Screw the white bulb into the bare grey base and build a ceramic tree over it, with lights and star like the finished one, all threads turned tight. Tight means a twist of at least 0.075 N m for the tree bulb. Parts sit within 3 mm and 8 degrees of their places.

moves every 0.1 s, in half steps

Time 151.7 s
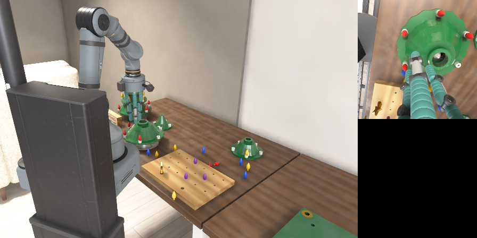C524 R448632536500600501478499598030e427525492

R629484492500538500500
R627492491498538499500
R630498495498538499500
R630502495501538498500
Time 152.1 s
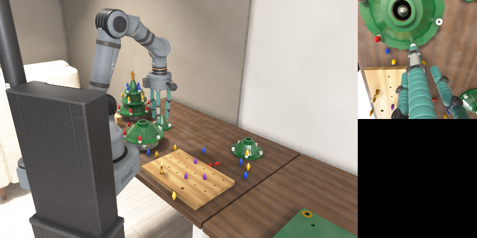C524 R476628534499600500507500600051e442527497

R629506492501538498500
R627510491501538498500
R628512494501538498500
R626514493501538498500
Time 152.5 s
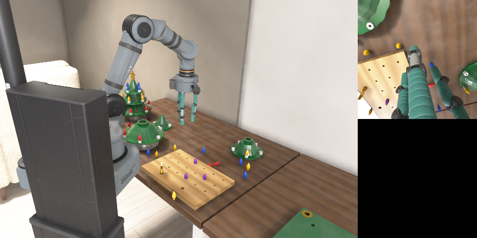C524 R507630532499600500539500592051e463532502

R626518493501538498500
R626520493501538498500
R626520493502538496500
R626522493502538496500
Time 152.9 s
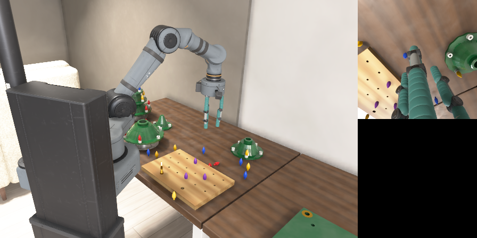C524 R535634531499600500564501577051e486541505

R625524495502536496500e599564503
R622528496503534499500e599574499
R609528496503532499500
R596526495502528496500
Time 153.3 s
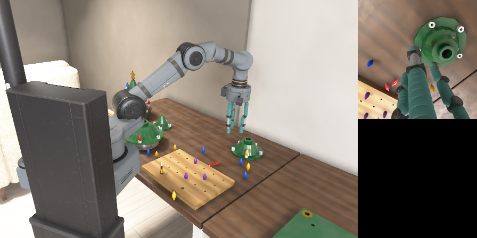C524 R561640529498600500582501558051e509557504

R578522498502522496500
R559520500503518497500
R539516502503512497500
R521512503501506498500
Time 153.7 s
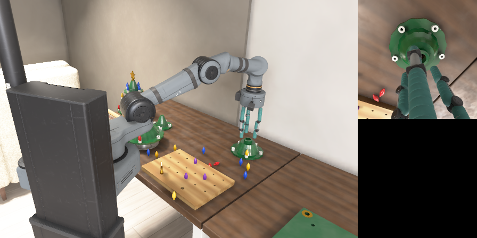C524 R574644528499600500589500546051e521568503

R509504504501502498500
hold
R502500501
hold
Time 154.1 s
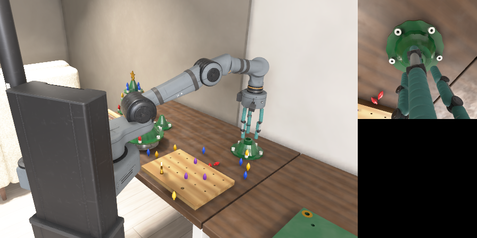C524 R576645528500600501589500545051e522569502

hold
R500508500
R500516500
R500524500
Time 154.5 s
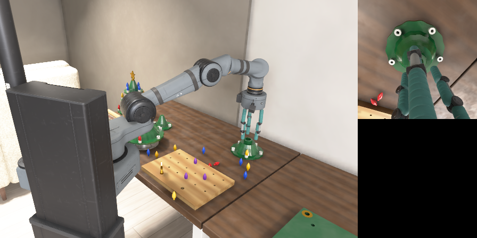C524 R576646528500600501589500545051e522570503

R500526500
R499520502
R499512502
R500506500
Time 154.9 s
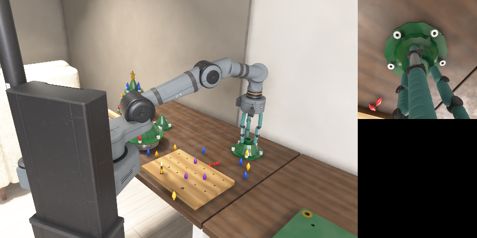C524 R575651529500600501589500545051e522571503

hold
hold
R500500500500500500476
hold
hold
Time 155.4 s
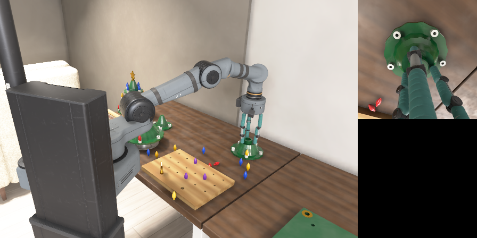C524 R576651529500600501589500545046e522571503

hold
hold
hold
hold
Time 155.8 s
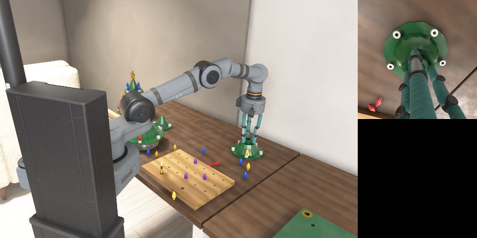C524 R576651528500600501589500545036e522571503

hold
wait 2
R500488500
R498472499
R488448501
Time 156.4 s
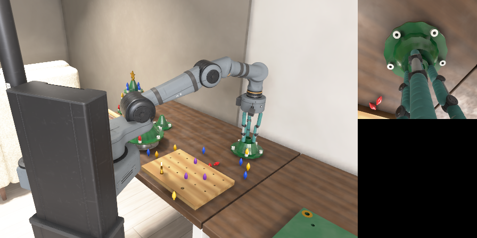C524 R575650529500600501589500545036e522570503

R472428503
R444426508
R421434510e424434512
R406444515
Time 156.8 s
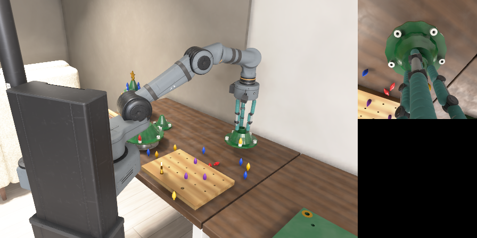C524 R567636530500600502589499545037e511557504

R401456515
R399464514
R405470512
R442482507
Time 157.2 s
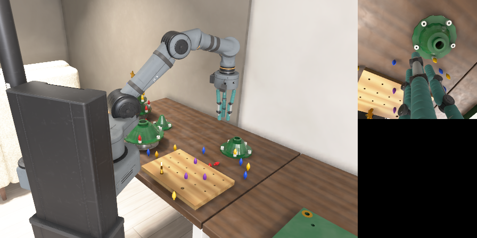C524 R544625533501600502589498545027e491544505

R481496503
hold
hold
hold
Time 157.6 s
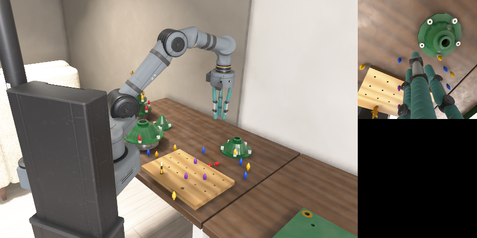C524 R542625533500600501590499545027e490543505

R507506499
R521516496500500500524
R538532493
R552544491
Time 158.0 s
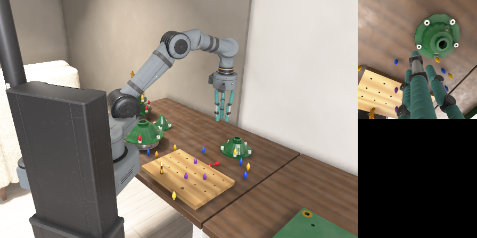C524 R546628533500600501590500545034e494546505

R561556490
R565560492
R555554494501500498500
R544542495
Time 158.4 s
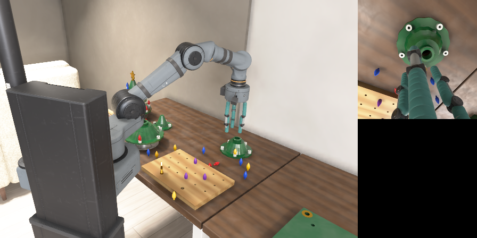C524 R559640531499600500590500545051e507556506

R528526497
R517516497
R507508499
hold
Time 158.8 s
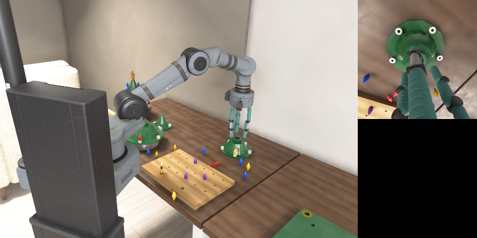C524 R563645530500600501590500545051e511560505

hold
hold
R503508499
R503518499
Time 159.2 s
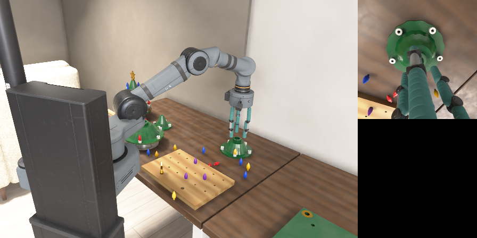C524 R563645530501600501589499545051e510560505

R502522501
R499524502
R500520500
R500514500
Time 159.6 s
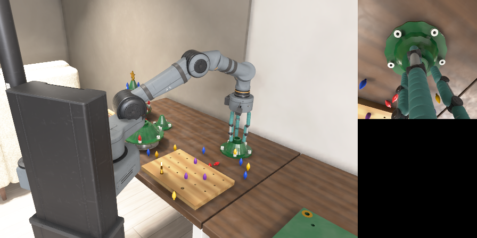C524 R563650530500600501590499544051e511562506

R500506500
hold
hold
R500500500500500500476
